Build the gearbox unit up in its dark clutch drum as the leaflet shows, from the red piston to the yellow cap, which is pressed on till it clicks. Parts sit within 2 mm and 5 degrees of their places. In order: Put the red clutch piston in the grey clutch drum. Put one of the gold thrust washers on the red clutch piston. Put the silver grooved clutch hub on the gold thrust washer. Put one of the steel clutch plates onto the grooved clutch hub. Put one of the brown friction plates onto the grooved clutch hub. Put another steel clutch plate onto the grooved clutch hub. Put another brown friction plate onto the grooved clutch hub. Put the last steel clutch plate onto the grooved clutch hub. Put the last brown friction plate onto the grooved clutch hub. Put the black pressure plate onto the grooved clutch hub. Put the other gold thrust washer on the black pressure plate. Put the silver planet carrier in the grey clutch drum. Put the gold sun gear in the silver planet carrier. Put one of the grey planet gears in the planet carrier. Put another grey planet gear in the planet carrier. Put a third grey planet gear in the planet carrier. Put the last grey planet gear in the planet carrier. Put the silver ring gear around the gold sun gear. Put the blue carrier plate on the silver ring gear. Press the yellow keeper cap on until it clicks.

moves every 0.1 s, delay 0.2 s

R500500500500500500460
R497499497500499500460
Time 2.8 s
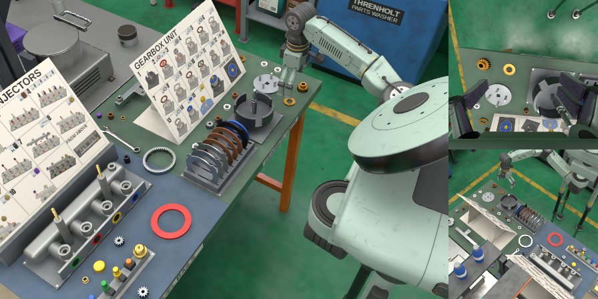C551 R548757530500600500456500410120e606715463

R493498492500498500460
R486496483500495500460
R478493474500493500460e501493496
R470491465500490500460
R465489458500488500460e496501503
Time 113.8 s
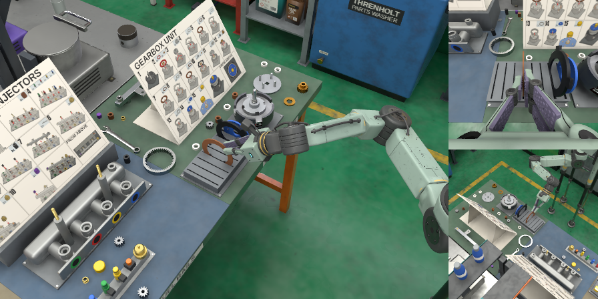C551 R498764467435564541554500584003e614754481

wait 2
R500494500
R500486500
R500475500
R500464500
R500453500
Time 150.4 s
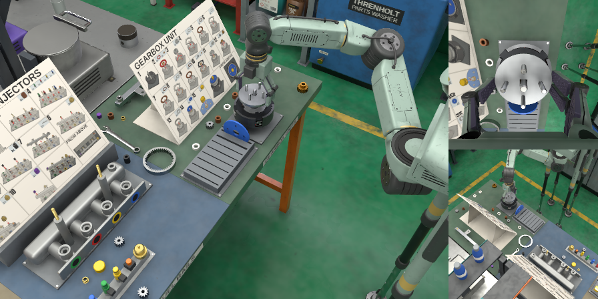C551 R518758519500600500585500447099e607713516

R500505500e500503501
Re500500500
R500500500
hold
hold
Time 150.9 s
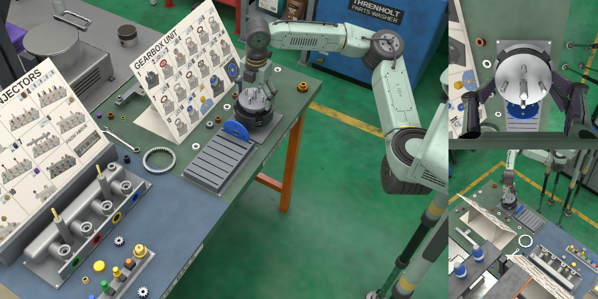C551 R518762519500600500585500447099e607715517

R500501500500500500510
hold
hold
hold
hold
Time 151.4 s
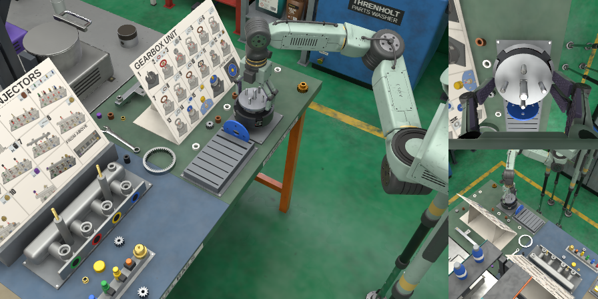C551 R518762519500600500585500447108e607715517

hold
R500494500
R500486500
R500475500
R502468501500500499460e497485493
R506472505500500499460e501486494
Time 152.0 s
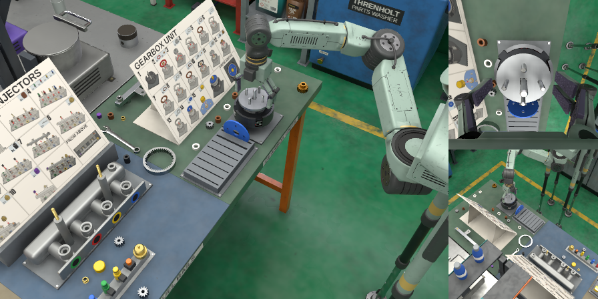C551 R518759519500600500585500447109e607714516

R512483510500499500460e509493498
R520500519500500500460e519503502
R528513526500500500460e527509505
R535521532500500500460e534514506
R538524534500500500460e536515505
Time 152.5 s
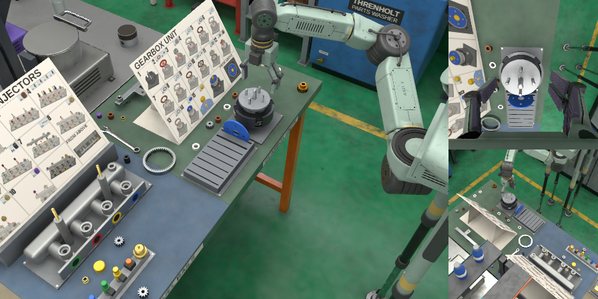C551 R525749525500600500585500447086e614711515

R539526535500500500463e535517504
R539526535e533517502
R540526535e530517501
R540526536e528517500
R535523532e524515499
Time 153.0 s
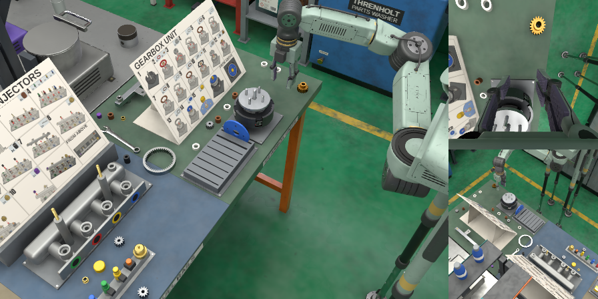C551 R546763544500600500585500448041e632720517

R528519525e518511498
R520513518
R513508511
R506503505
hold
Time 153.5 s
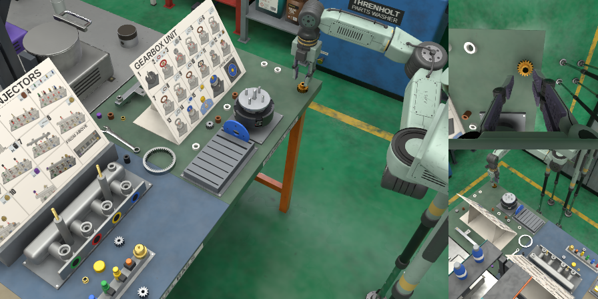C551 R561773557500600500585500448036e641726516

hold
hold
hold
R500503500500502500500
R500507500500504500500
R500510500499504500500
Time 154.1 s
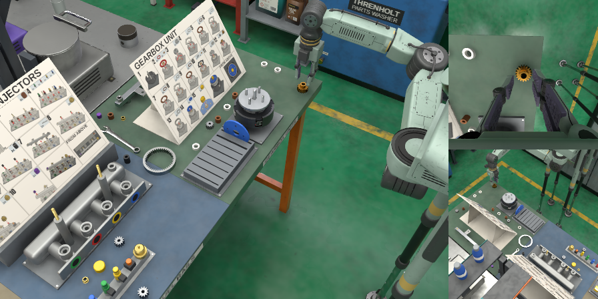C551 R563774558500600500585500447036e642726516

R500512500
R500511500500501500500
R500508500
hold
R500501500
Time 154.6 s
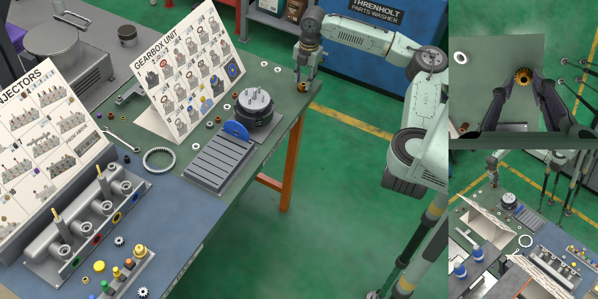C551 R563779558500600500582500443036e642729517

R500500500500500500464
hold
hold
hold
hold
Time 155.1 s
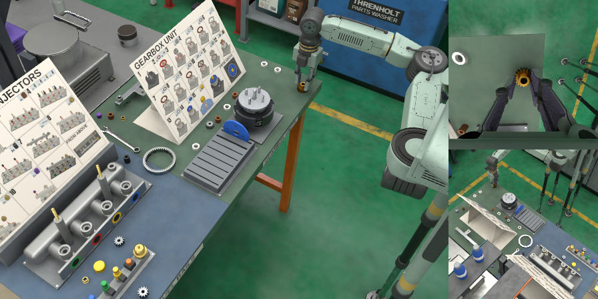C551 R563780558500600500582500443021e642730517

hold
hold
hold
hold
hold
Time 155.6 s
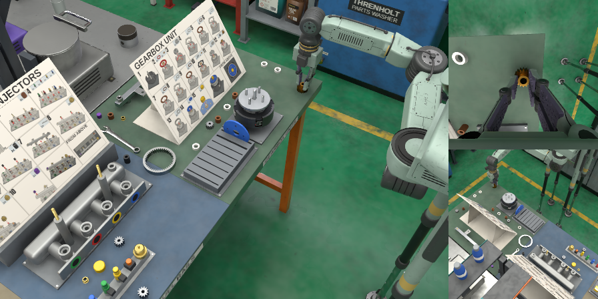C551 R563780558500600500582500443020e642730517

R500494500
R500486500e499490498
R499474499e497484497
R496463496e493481497
R487457489e487478497
R478454481e480476498
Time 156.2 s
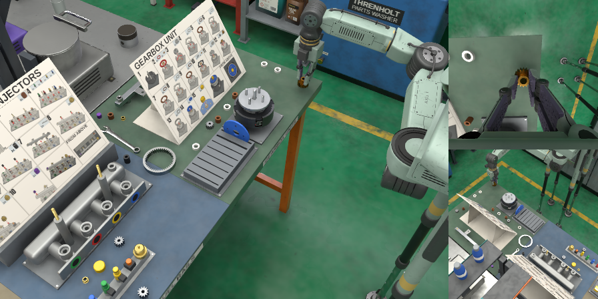C551 R562769558500600500582500443020e641724516

R472457474500499500500e477477498
R469462471e475478497
R465465469500499500500e471479497
R463468468e469480496
R462474467500499500500e468484496
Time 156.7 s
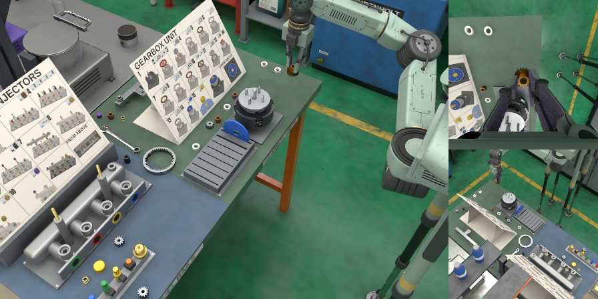C551 R546747544500600500583500444020e628711514

R460480464e466487496
R459487463e466489495
R461493465500499500500e468493495
R468500471e474497496
R477507480e483501498
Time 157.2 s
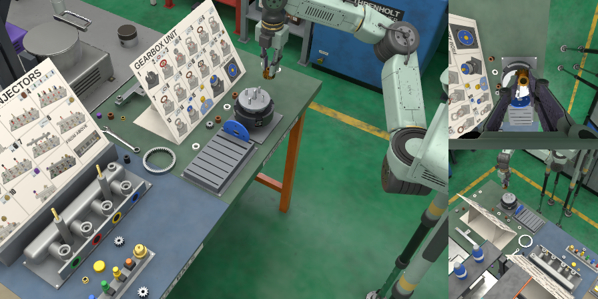C551 R527737527501600500584500445020e613705513

R487510489e492504501
R495511495e499505503
R499507499e502503502
hold
hold
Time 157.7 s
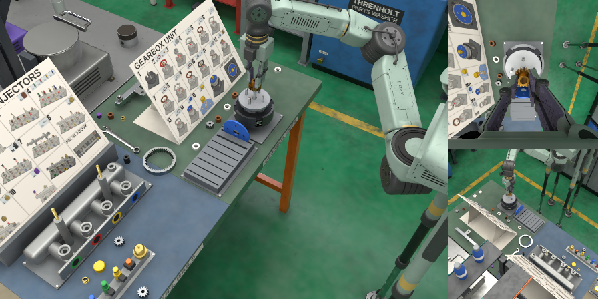C551 R518742519501600500584500446020e604705512

R500500500
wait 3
R501502500
R501506500500499501500
R501510501
R500513501
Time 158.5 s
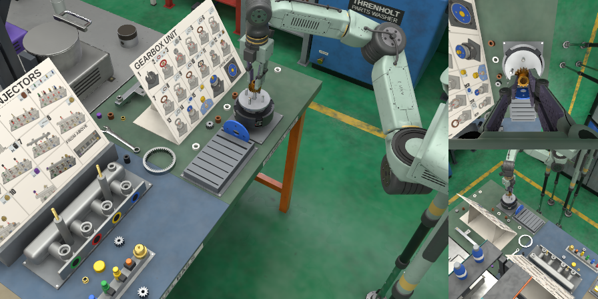C551 R518743519500600500584500446020e604706512

R500516500
R500517500e503505503
R500514500e503504502
R500508500e501503501
R500504500e500501500
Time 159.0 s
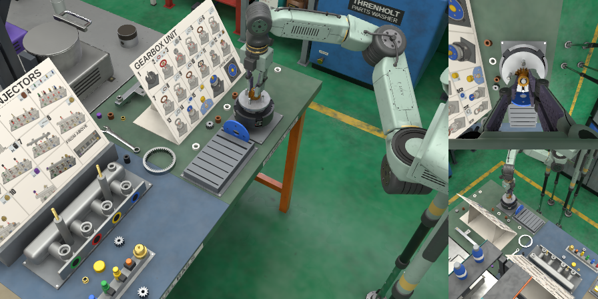C551 R518751519500600500584500446020e606710515

R500501500
hold
hold
R500500500500500500510
R500500500500500500505
hold
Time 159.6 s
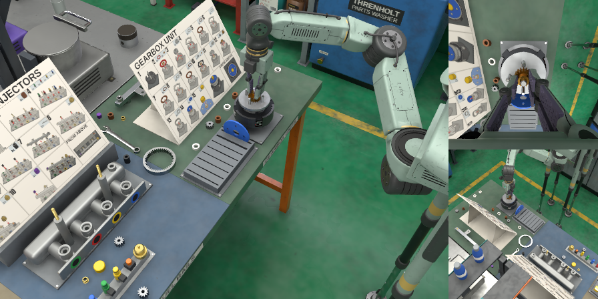C551 R518752519500600500585500447020e607710515

hold
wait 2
R500494500
R499486500500500500513
R495477499500502500500
R488474498500504500500
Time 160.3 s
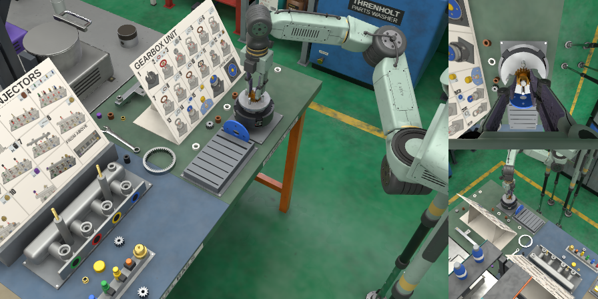C551 R518751519500600500584500446025e606709514

R475484495500507500500e472490491
R463499493500512500500e463495490
R455516493500516500500e458504491
R453531493500518500500e458512492
R456542493501519500500e462518494
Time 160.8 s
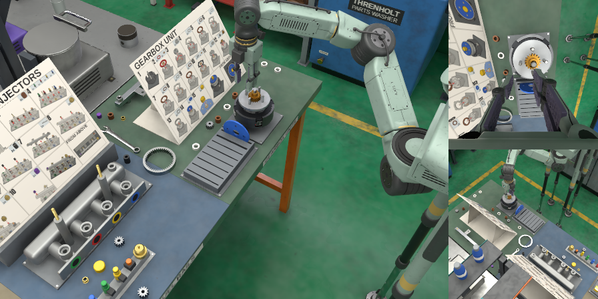C551 R505744517500600500576500435038e589706510

R461547494501518500500e468520495
R469546495501515501500
R477541497501512501500
R487531498500507501500
R495520499500503501500
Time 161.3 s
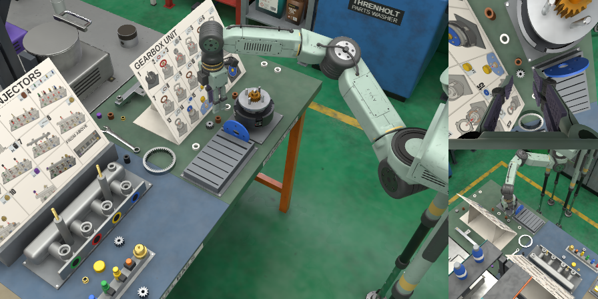C551 R485764514501600500553500415038e574715507

R500509500
hold
hold
hold
R500500500
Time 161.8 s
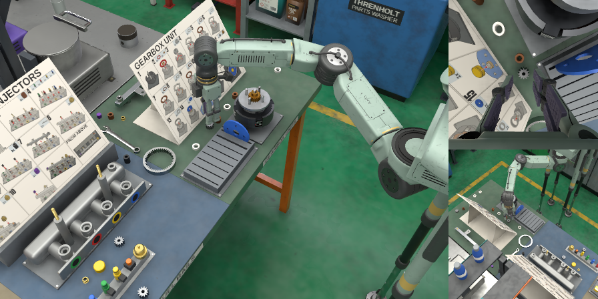C551 R482773514500600500548500412038e572720508

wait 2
R500506500
R500511500
R500516500e500504502
R500517500e500504502
R500514500
R500510500
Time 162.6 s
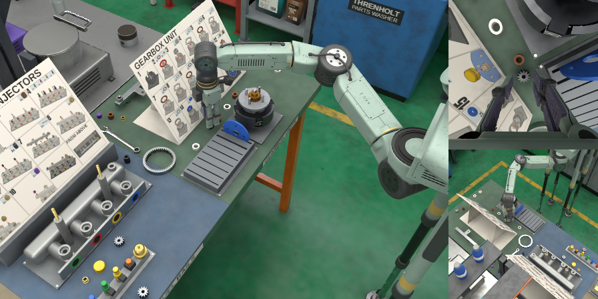C551 R482779514500600500548500412038e572721509

hold
hold
R500500500500500500462
hold
hold
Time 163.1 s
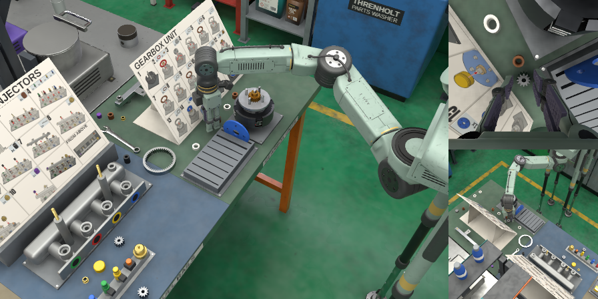C551 R482782514500600500548500412037e572723510

hold
hold
hold
hold
hold
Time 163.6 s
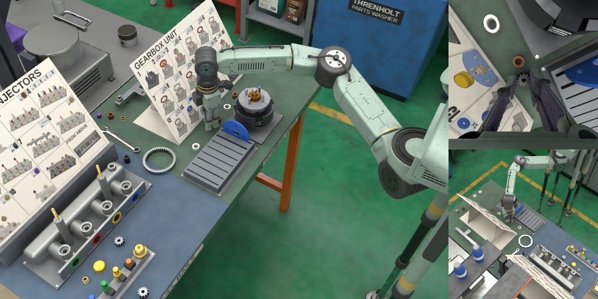C551 R482782514500600500548500412025e572723510

hold
hold
R500494500
R500485500
R502472500500499500500
R506461500e504481495
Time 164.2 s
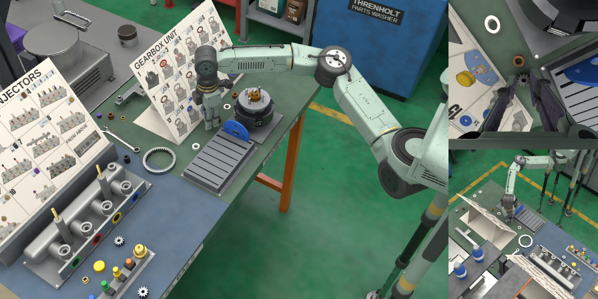C551 R482779514500600500548500412025e572722509

R518454500500497500500e516475498
R531455499500494500500e528475503
R541456500500492500500e537478507
R544459500499491499500e536488509
R542463500499491499500e533493508
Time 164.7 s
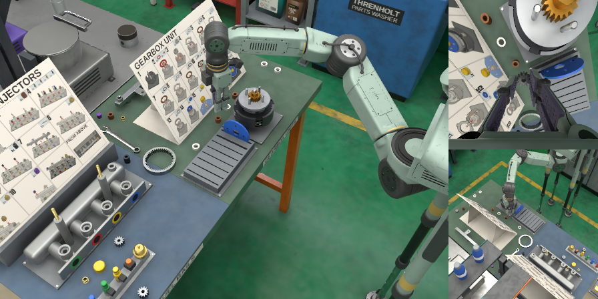C551 R494756513499600501555501416025e584710510

R539468499499492499500e531491505
R531478499499494499500
R522490500500496499500
R512503500500498499500
R505509500
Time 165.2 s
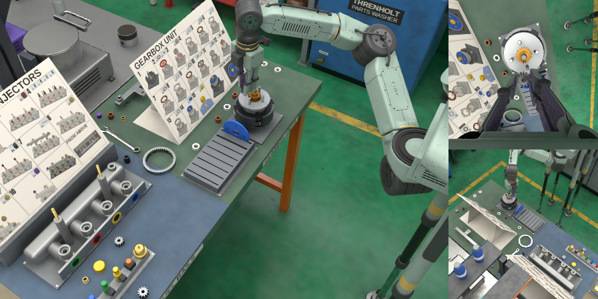C551 R511742513499600500565501424025e598707512

R501507500
hold
hold
hold
R500500500500499500500
hold
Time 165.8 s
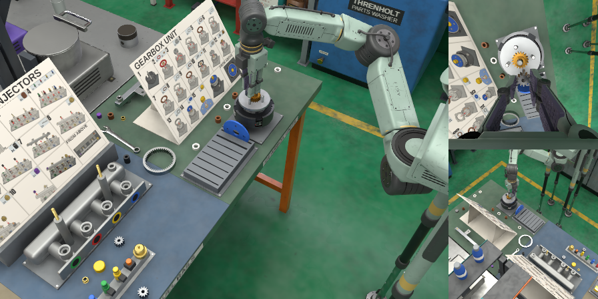C551 R514744513500600500565500424025e601708513

hold
hold
R501502500
R501504500
R500505500500499500500
R500506500
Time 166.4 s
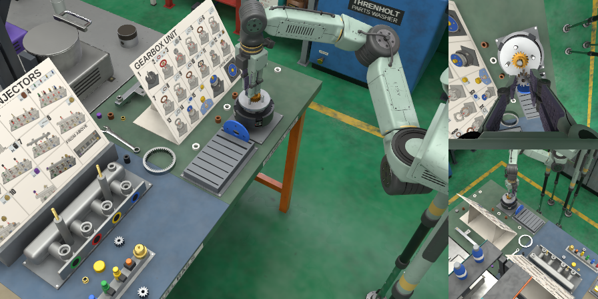C551 R514745513500600500566500425025e601708513

R500506500
R500505500
R500505500e500499500
R500505500e501500500
R500505500e500500500
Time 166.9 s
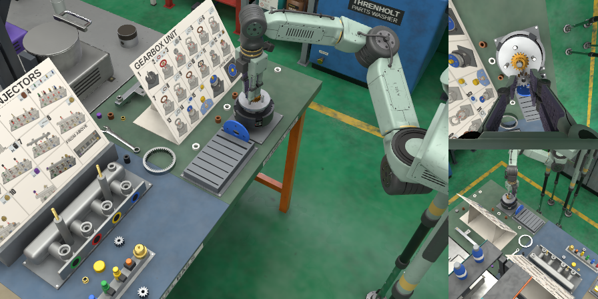C551 R514748513500600500567500425025e601710514

R500505500
R500505500
R500506500
R500506500
R500505500
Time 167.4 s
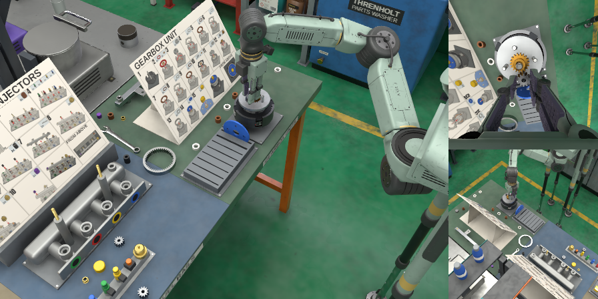C551 R514752513500600500567500426025e602711515

R500504500
R500504500
hold
hold
hold
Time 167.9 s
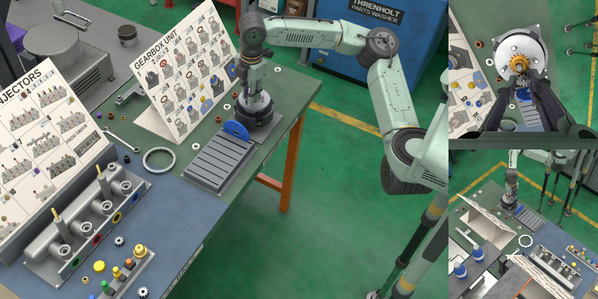C551 R514754513500600500567500426025e602712515

hold
R500500500500500500510
R500500500500500500507
hold
hold
hold
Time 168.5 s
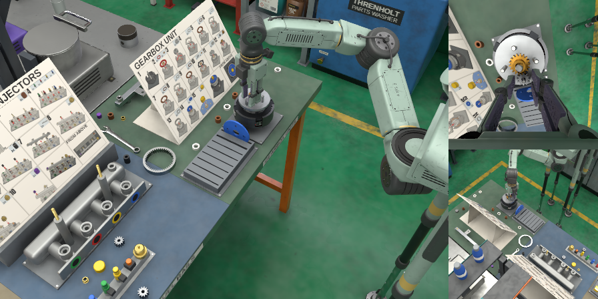C551 R514754513500600500567500426032e602712515

hold
R500494500
R500486500
R502476502500502500500
R504472507500505500506e500485493
R509479516500511499500e505487494
R513492525500516500500e511494499
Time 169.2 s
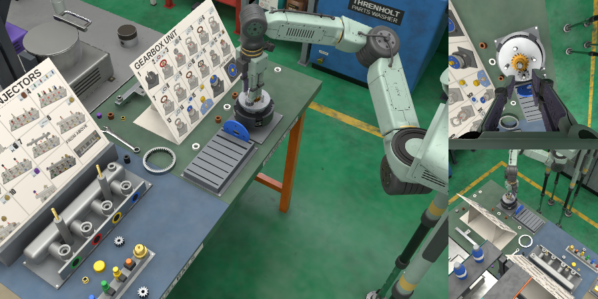C551 R515745514500600500564500423032e602708513

R518504535500523500500e517500502
R523510542500528500500e520503503
R525513546500530500500e520504503
R525513546500530500500e518504503
R523512541501527500500e514504503
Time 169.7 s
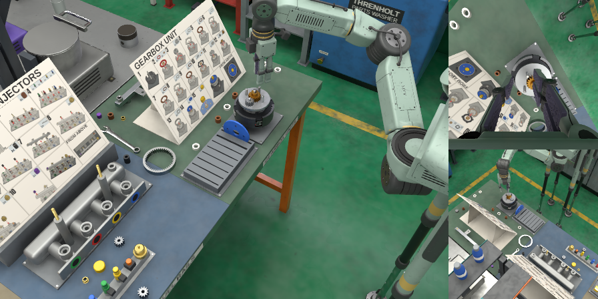C551 R524745531500600500530500405038e608707513

R519510535501523500500e510503502
R513507525501517500500
R508504515500510500500
R503502506500504500500
R501501502
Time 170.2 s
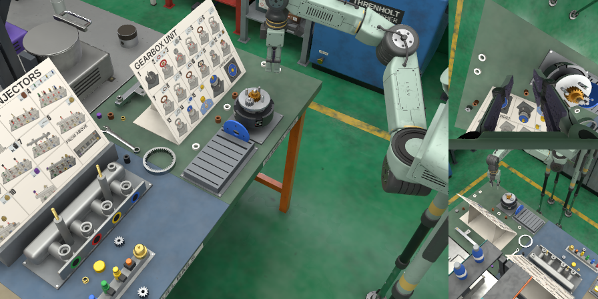C551 R534751550500600500487500401038e615709515

hold
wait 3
B502499500
B509494500
B520488500
B532481500
